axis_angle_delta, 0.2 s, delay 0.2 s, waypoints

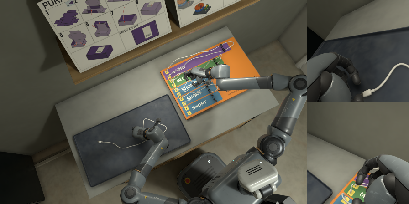R 594 -217 180, -1 50 -87, 100 3 0, 13, tips 17 26 107, 26 67 109, 6 44 75, -13 40 67. L 575 184 23, -2 3 -100, -80 -60 0, 9, tips 18 -29 108, 25 -64 109, 6 -44 75, -13 -40 67. Base. Camera 286 218 1508, 25 -14 -96, -63 -77 -5

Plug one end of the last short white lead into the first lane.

right position: 0.0 0.0 0.0; rotation: -0.71 0.65 -0.27 0.4; gripper: 1.3; thumb: 0.0 0.0 0.0; index: 0.1 0.0 0.0; middle: 0.0 0.0 0.0; ring: 0.0 -0.1 0.0
left position: 0.2 -0.1 -2.2; rotation: -0.84 -0.42 0.34 1.6; gripper: 0.9; thumb: 0.0 0.0 0.0; index: 0.0 0.1 0.0; middle: 0.0 0.0 -0.1; ring: 0.0 0.0 -0.1
base: 0.0 0.0 0.0
